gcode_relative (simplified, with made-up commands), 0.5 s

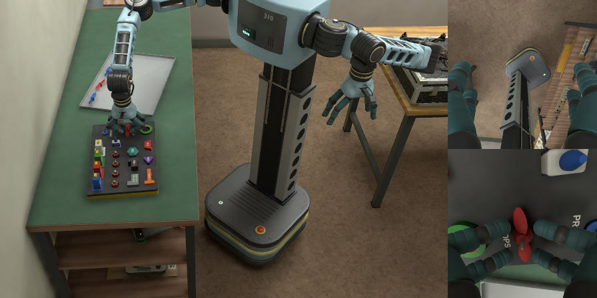R 517 -257 879, -1 2 -100, 67 -74 -2, 21, tips 19 -18 109, 19 18 109, -19 18 109, -19 -18 109. L 235 422 1173, 0 0 -100, 80 -60 0, 112, tips 19 66 131, 19 -66 131, -19 -66 131, -19 66 131. Base. Camera 1289 816 2046, -56 -45 -70, -65 76 3

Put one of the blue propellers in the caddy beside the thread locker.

T1 G91 G1 X-40.4 Y-69.8 Z26.0 A-0.1 B-0.1 C-1.8 S20.9
T2 G91 G1 X0.1 Y0.4 Z-0.2
